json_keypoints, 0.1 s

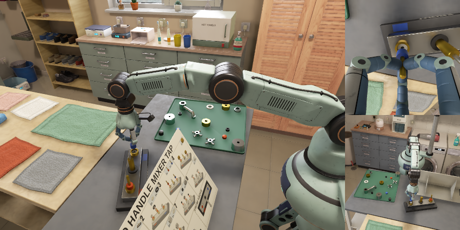R 687 118 124, 0 1 -100, 23 97 1, 4, tips 0 -10 132, 9 5 132, -9 5 132. Base. Camera 262 685 738, 32 -75 -59, -93 -36 -5
{"arm": {"points": [686.8, 117.1, 244.4, 684.3, 106.0, 124.3, 689.8, 129.4, 124.4], "thumb": [0.0, -9.7, 132.0], "index": [8.9, 5.0, 131.9], "middle": [-8.7, 5.0, 132.2]}, "base": [0.0, 0.0, 0.000]}

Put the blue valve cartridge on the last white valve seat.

{"arm": {"points": [686.3, 116.3, 236.3, 684.6, 108.1, 116.2, 689.2, 127.5, 116.5], "thumb": [0.0, 3.2, 122.8], "index": [-9.0, -5.0, 115.4], "middle": [9.3, -5.0, 116.3]}}
